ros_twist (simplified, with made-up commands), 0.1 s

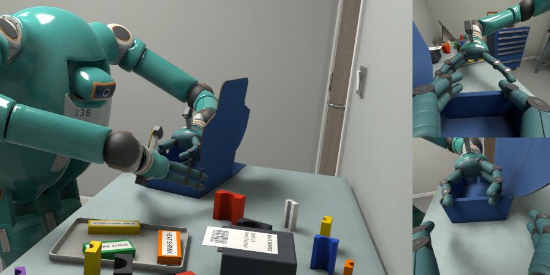R 467 -130 58, -5 91 -42, 100 5 -1, 126, tips 0 -89 136, 12 87 138, -12 87 139. L 445 -93 86, 5 -97 -25, -99 -3 -11, 64, tips 0 40 145, 12 -40 146, -12 -41 147. Base. Camera 1015 -1120 393, -41 89 -21, 89 44 9

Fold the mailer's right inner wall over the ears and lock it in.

right_twist: {linear: {x: 0.001, y: 0.030, z: -0.003}, angular: {x: 0.00, y: 0.00, z: 0.00}}
right_gripper: {position: 0.126}
right_thumb: {thumb_x: 0.000, thumb_y: 0.000, thumb_z: 0.000}
right_index: {index_x: 0.000, index_y: 0.000, index_z: 0.000}
right_middle: {middle_x: 0.000, middle_y: 0.000, middle_z: 0.000}
left_twist: {linear: {x: 0.000, y: 0.000, z: 0.000}, angular: {x: 0.00, y: 0.00, z: 0.00}}
left_gripper: {position: 0.064}
left_thumb: {thumb_x: 0.000, thumb_y: 0.000, thumb_z: 0.000}
left_index: {index_x: 0.000, index_y: 0.000, index_z: 0.000}
left_middle: {middle_x: 0.000, middle_y: 0.000, middle_z: 0.000}
cmd_vel: {linear: {x: 0.000, y: 0.000}, angular: {z: 0.00}}
